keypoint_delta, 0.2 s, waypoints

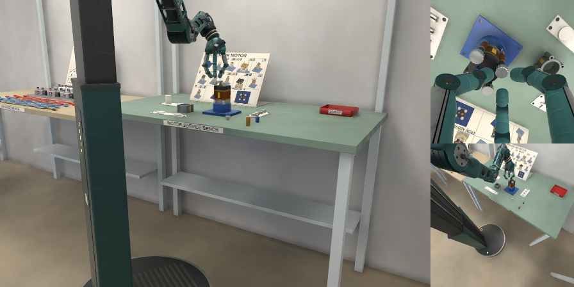R 0 136 1670, 0 100 0, -89 0 46, 27, tips 0 -22 152, 18 11 152, -19 11 153. Base. Camera 1166, 0 26 96, 100 0 0

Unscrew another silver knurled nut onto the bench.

R500500499506500499498500502t500500500i500500500m500500499 B500500500
